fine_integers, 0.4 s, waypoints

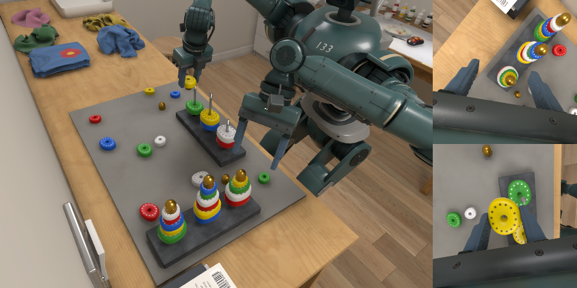R 464 -102 195, 6 -20 -98, -96 -29 0, 44. L 452 308 256, 31 26 -91, 64 -77 1, 77. Base. Camera 716 672 700, -31 -65 -69, -93 37 6
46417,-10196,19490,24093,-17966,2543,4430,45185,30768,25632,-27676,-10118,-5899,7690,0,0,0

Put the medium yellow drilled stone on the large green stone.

45708,-9859,19627,23755,-18367,2507,3452,45206,30750,25634,-27677,-10116,-5900,7690,7,18,1
